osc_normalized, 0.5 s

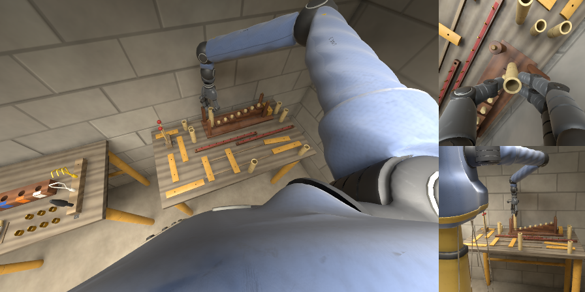R 841 -168 207, 0 -1 -100, 83 56 0, 25, tips 0 -25 176, 15 21 178, -15 23 178. Base. Head -16 58. Camera 125 -25 919, 50 -14 -85, -28 -96 0

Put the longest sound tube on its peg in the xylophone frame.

[-0.011, -0.009, -0.006, -0.001, -0.006, 0.000, 0.87, 0.000, 0.000, 0.000, 0.000, 0.000, 0.000, 0.000, 0.000, 0.000, 0.000, 0.000, 0.000, 0.000, 0.000]
